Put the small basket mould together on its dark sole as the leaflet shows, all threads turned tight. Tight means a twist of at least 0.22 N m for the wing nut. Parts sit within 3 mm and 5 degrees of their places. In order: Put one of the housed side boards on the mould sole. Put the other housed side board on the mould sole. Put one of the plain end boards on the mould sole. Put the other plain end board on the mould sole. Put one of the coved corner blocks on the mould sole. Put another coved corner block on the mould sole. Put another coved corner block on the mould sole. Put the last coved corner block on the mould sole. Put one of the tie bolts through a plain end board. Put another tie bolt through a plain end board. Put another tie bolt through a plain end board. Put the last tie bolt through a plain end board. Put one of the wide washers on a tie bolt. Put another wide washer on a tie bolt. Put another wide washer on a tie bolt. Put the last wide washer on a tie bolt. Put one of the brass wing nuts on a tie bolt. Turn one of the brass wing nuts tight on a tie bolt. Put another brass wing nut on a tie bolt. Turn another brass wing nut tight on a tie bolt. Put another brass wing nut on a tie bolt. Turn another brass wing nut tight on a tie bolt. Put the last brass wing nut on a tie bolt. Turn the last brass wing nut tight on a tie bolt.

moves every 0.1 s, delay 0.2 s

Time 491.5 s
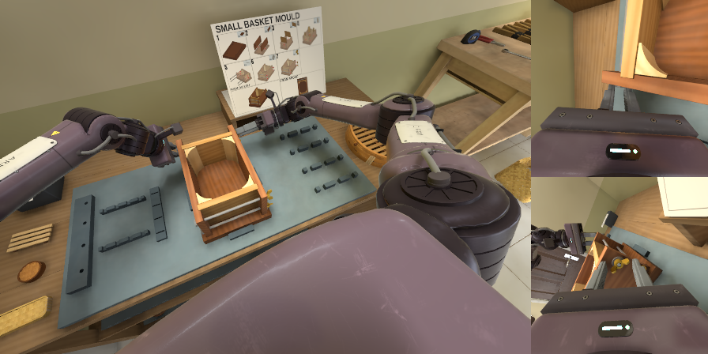C556 R476629383407526474497564577046e575572333 L425631362503583555536550422016e399558253 E465556

R499499498550486514500
R499499498550487514500
R500499498551487514500
R500499499547487512476
R500499499529492507500
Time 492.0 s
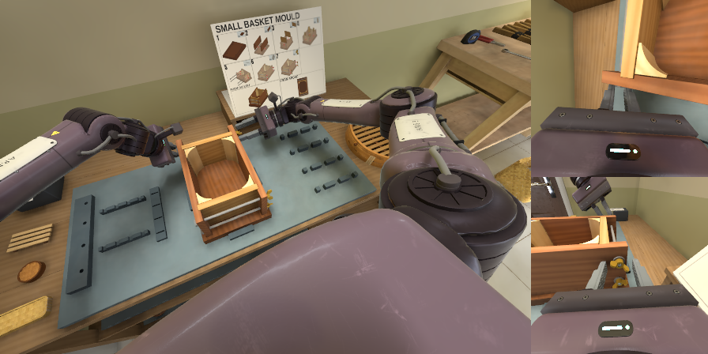C556 R476629383407525475468471590046e575569334 L425631362503583555536550422016e399558253 E465556

R499499498510497503500
hold
hold
hold
R500498499497501499500
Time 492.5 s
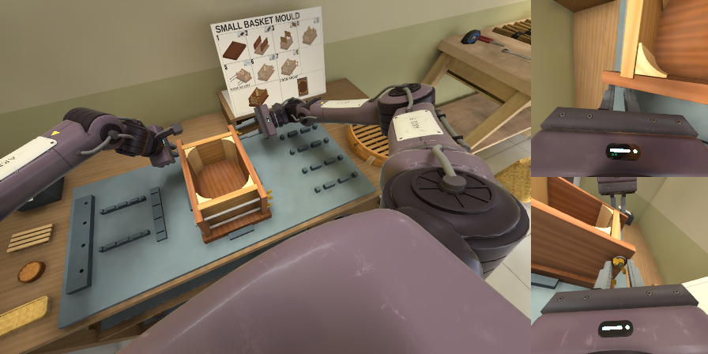C556 R476630383407526474464447577022e574568335 L425631362503583555536550422016e399558253 E465556

R500499499479506494500
R500500499459511489500
R500500498451514487500
R500499498450514486497
R500499498449514486496
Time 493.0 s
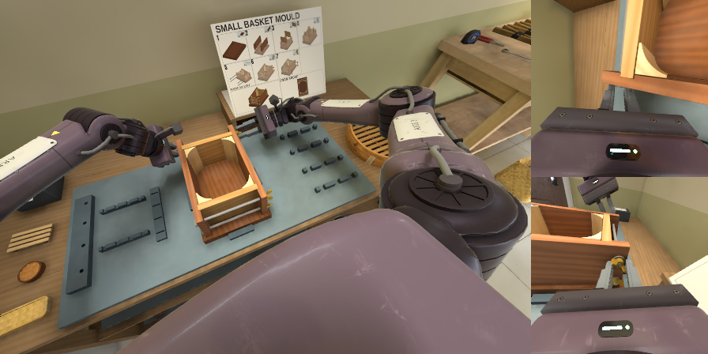C556 R476630383407526474473496596022e575570334 L425631362503583555536550422016e399558253 E465556

R500499498449514487509
R500499498450514487500
R500499498450514486500
R499499498450514486500e490512500
R499499498450514487500
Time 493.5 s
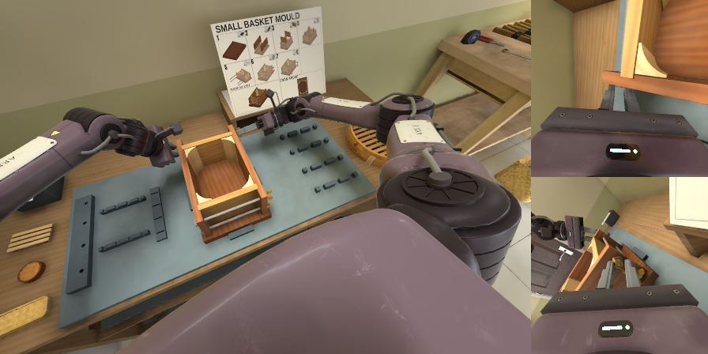C556 R476630383407526474506581558020e574573333 L425631362503583555536550421016e399558253 E465556

R499499498450514487500
R499499499450513487500
R500499498450514487500
R500499498450514486500
R500499498449514486500
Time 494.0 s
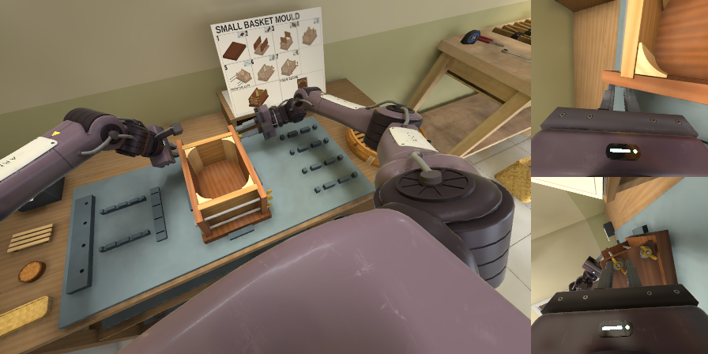C556 R476630384407525475533587464022e571579332 L425631362503583555536550422016e399558253 E465556

R499499498457512488500
R499499497494501498500
R500499497533491509524
R500498498550486514500
R501497498553485514500
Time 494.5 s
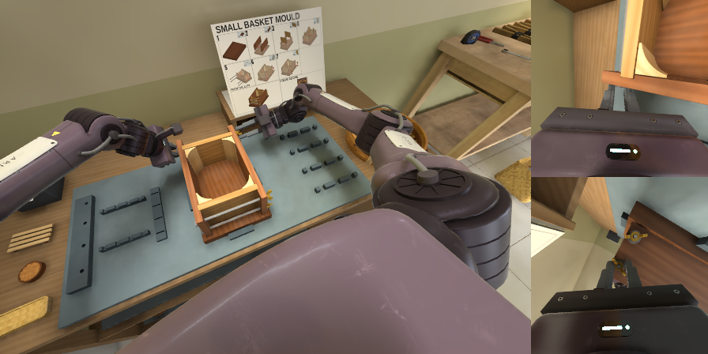C556 R476630383407526475536568436021e569581332 L425631362503583555536550422016e400558253 E465556

R501497498554486514500
R501498497553486514500
R501498498553486514500
R500498499553485514500
R500499498553485514500
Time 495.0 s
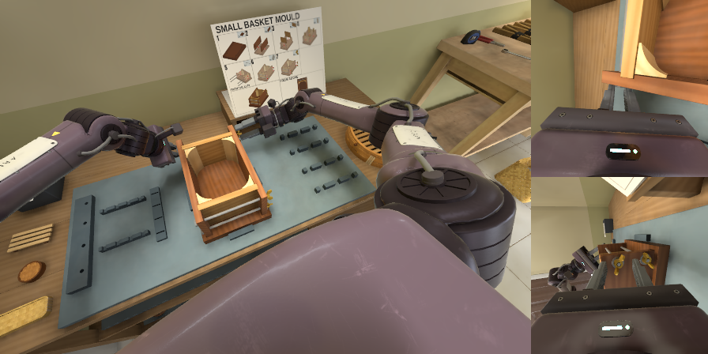C556 R476630383407526474516593534046e574576333 L425631362503583555536550422016e399558253 E465556

R499499498553486514500
R500499498553486514500
R499499498553485514500
R499499498553485514500
R499499498552486514500
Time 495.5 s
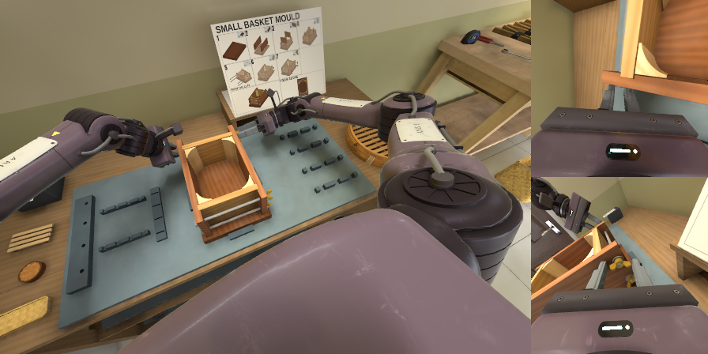C556 R476630383407526474479519596046e575571334 L425631362503583555536550422016e399558253 E465556

R500499498553486514500
R500499498549486513474
R500498499530491508500
R499499498510497503500
R499499498
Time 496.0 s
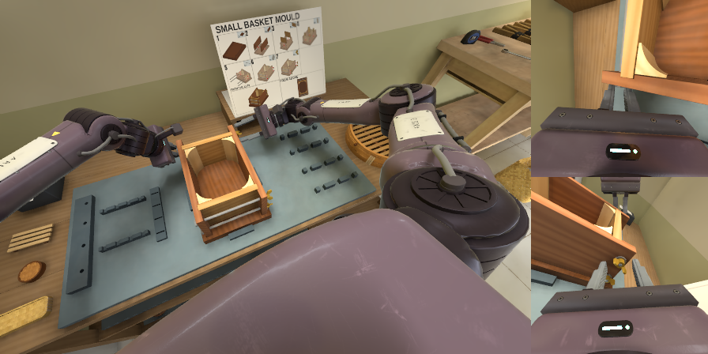C556 R476630383407526474463436567043e574568335 L425631362503583555536550422016e399558253 E465556

R500499498500500500500
hold
R500499498498501500500
R499499498489503497500
R498500499481505495500
R499500499486504496500
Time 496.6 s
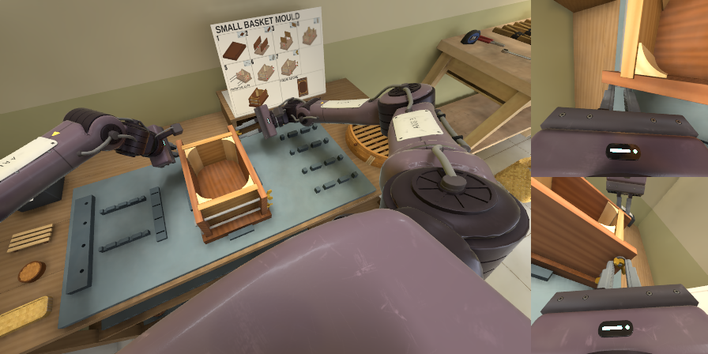C556 R476630383407526474464437569020e574568335 L425631362503583555536550422016e399558253 E465556

hold
hold
R500499498498501499500
R500499498489503497500
R500500498479505494497
